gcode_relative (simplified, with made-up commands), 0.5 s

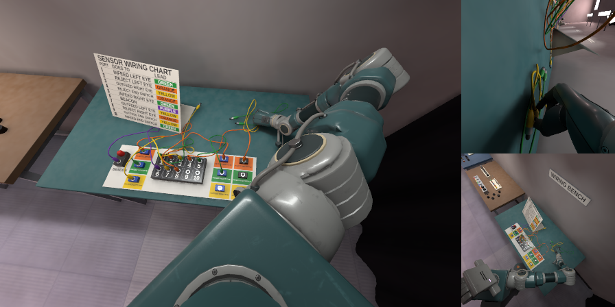R 386 -543 14, 53 -54 -65, 75 66 7, 2, tips 13 34 124, 16 58 125, 6 44 67, -10 40 59, -21 40 54. Base. Head -44 64. Camera 96 -50 695, 32 -30 -90, -70 -72 0

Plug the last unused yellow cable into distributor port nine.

G91 G1 X0.0 Y0.2 Z15.4 A0.0 B0.0 C0.0 S0.0
M100 (thumb) -0.7 -8.0 2.9
M100 (index) -2.0 5.6 3.2
M100 (middle) 0.1 0.4 0.1
M100 (ring) -0.9 1.8 -0.6
M100 (little) -0.5 0.2 0.3
